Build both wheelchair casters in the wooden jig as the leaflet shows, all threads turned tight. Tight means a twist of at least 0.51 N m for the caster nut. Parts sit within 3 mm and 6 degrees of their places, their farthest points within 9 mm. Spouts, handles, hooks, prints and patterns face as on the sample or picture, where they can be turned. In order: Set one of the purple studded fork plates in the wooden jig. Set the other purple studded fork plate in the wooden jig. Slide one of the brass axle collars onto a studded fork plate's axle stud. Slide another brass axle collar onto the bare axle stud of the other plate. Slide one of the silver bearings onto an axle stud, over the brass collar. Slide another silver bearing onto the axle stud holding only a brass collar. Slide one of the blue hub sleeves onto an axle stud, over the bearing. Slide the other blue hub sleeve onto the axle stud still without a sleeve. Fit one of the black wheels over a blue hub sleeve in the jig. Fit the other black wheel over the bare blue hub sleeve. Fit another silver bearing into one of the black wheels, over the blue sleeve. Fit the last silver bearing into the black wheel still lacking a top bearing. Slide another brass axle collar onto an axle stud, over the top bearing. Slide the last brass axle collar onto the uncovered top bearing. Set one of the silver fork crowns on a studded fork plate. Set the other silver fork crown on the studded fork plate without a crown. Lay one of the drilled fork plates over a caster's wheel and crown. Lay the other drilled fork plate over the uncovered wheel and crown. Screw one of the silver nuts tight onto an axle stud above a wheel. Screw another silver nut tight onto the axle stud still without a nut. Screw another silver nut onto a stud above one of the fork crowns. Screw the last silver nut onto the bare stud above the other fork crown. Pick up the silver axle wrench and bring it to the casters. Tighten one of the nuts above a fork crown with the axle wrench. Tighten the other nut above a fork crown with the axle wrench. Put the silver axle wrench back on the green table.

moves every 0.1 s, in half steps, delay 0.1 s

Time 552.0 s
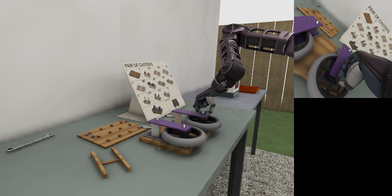C512 R560557442500600500424500565003t515527590i515548592m506537553r492534548l482534544e599478481

R502498498500494500500t500496500i500504500
R500498496500454500500t499494501i499508500m500500502r500500501l500500501
R498498496500412500500t500497501m500500505
R498500496500390500500r500501504l500499504e585524573
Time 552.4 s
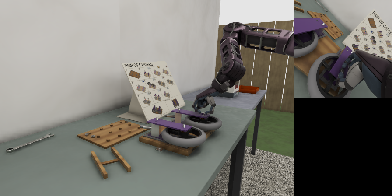C512 R560557442501600500408501539011t514522591i515555592m506537555r492534549l482534544e604476485

R500500498500388500500t500501500m500500505r500500504e595546576
R498500498498396502500m500500505e581546557
R498498496498408502500e555526533
R498498496500424502500r500500502l500500501e529508515
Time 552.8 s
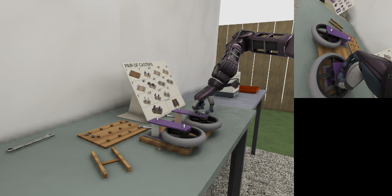C512 R560558442501600500403501475011t515523591i514556592m506537561r492534553l482533548e617483496

R498498496500436500500l500500501e510496505
R498498498498444500500l500500501e502494500
R498498496498448502500r500500502l500500501e496504498
R500500496500450502500r500500501e498520502
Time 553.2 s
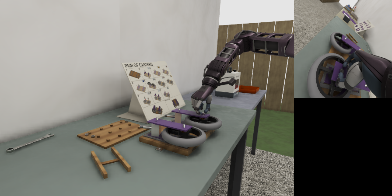C512 R560557442501600500424500435011t515523591i514556592m506537562r492534554l482533549e620483497

R502500496502450500500l501500501
R502500496500442500500
R502500496500432500500
R502500496500416500500
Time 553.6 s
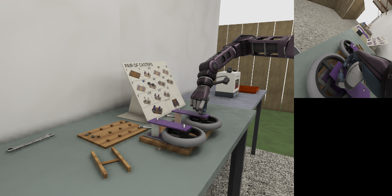C512 R560557442500600500454500411011t515523591i514556592m506537562r492534555l482533550e619488497

R501500494500402500500
R503500494500390500500e436520462
R503500494500386500500e421498447
R504500496500384500500
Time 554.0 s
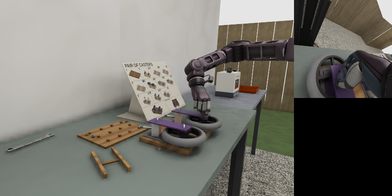C512 R560558441500600500533500406011t515523591i514556592m506537562r492534555l482533550e606495489

R504498496500392500500
R504500500502428500500e445450445
hold
hold
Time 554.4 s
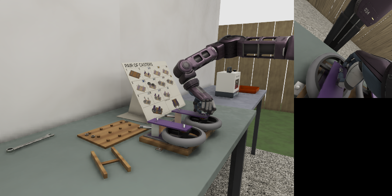C512 R560557440500600500575500434011t515523591i514556592m506537562r492534555l482533550e596490480

hold
hold
hold
R502498496t500505500i501494500
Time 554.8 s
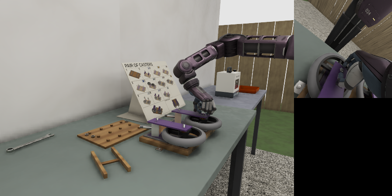C512 R560558441500600500576500434011t515523591i514556592m506537562r492534555l482533550e595488480

R502496498
R502498498t500504500i501494500
R502500498t500497500i501494500
Ri500494500
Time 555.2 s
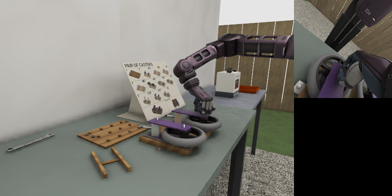C512 R560557441500600500575500434004t514527591i515550592m506537562r492534555l482533550e595488480

Ri500494500
Rt500500499i500499499
R500500498500508500500t500504498i501497497r500500499
R498500500500546502500t500507498i501495496m500500497r500500497l500500498e522496524
